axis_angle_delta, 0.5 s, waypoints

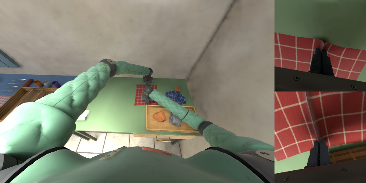R 637 -101 821, 0 0 -100, -8 -100 0, 2. L 889 -120 821, 0 0 -100, -8 -100 0, 2. Base. Head 0 52. Camera 142 -4 1667, 61 0 -79, 0 -100 0

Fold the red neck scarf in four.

right position: 0.2 0.0 4.1; rotation: -1.00 0.07 0.01 0.4; gripper: 0.2
left position: 0.2 0.1 4.1; gripper: 0.1
base: 0.0 0.0 0.0
head: 0.1 0.0
